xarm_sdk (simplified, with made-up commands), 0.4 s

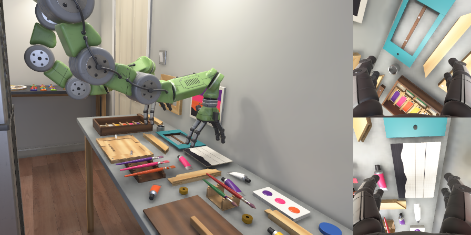R 606 -135 78, -1 0 -100, 100 -1 -1, 126, tips 18 -77 145, 18 76 145, -18 76 145, -18 -76 145. L 536 167 116, 32 -2 -95, -83 -50 -27, 126, tips 18 83 141, 18 -82 142, -18 -82 142, -18 82 142. Base. Camera -1 -916 419, 49 84 -25, 87 -49 7
right.set_servo_cartesian([606.4, -135.2, 78.4, -179.7, -0.1, 89.5])
right.set_gripper_position(850)
right.move_thumb(18.4, -76.8, 144.9)
right.move_index(18.4, 76.2, 145.1)
right.move_middle(-18.4, 76.2, 145.1)
right.move_ring(-18.4, -76.2, 145.1)
left.set_servo_cartesian([535.6, 167.3, 116.4, -164.2, -9.9, -61.8])
left.set_gripper_position(850)
left.move_thumb(18.4, 83.1, 141.3)
left.move_index(18.4, -82.3, 141.5)
left.move_middle(-18.4, -82.3, 141.5)
left.move_ring(-18.4, 82.3, 141.5)
base.move(0.0, 0.0, 0.0)

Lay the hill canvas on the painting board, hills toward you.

right.set_servo_cartesian([607.1, -135.2, 78.5, -179.9, 0.2, 89.9])
right.move_thumb(18.4, -76.9, 144.9)
right.move_index(18.4, 76.5, 145.0)
right.move_middle(-18.4, 76.5, 145.0)
right.move_ring(-18.4, -76.5, 145.0)
left.set_servo_cartesian([542.4, 108.4, 106.1, -168.3, -6.1, -77.3])
left.move_thumb(18.4, 83.4, 141.8)
left.move_index(18.4, -82.7, 141.3)
left.move_middle(-18.4, -82.7, 141.3)
left.move_ring(-18.4, 82.7, 141.4)
base.move(0.0, 0.1, 0.0)
